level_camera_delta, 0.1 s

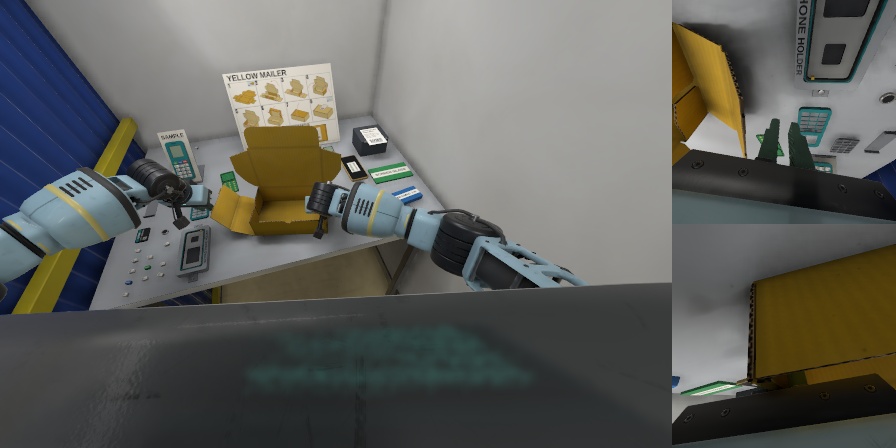R -34 560 499, -2 81 59, -100 0 -4, 9. L -405 518 466, -3 90 43, -100 -1 -5, 14. Base. Camera 1436, 0 79 61, 100 0 0

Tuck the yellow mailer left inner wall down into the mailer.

R499514501500500501491 L512504503500500500500 B500500500
